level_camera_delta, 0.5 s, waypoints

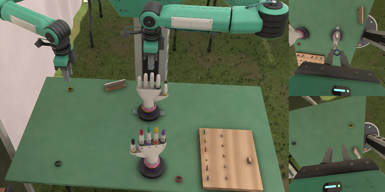R -309 916 1016, 1 100 1, 8 -1 100, 31. L 20 823 973, 0 100 0, 8 0 100, 22. Base. Camera 1094, 0 71 70, 100 1 0

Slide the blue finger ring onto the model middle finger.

R500500500 L502518497500500500496 B500500500
